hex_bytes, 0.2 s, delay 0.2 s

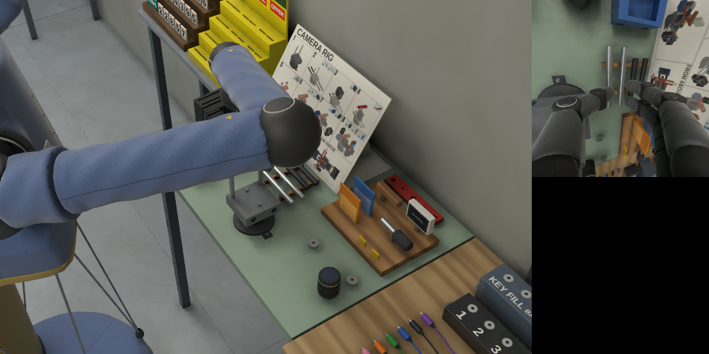R 10 1236 1323, 33 93 13, 79 -35 50, 17, tips 0 -20 177, 15 19 178, -15 19 178. Base. Camera 1342, -1 70 71, 100 1 0

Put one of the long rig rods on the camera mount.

8027F680C800800800E44800800800800800800800800800800800800
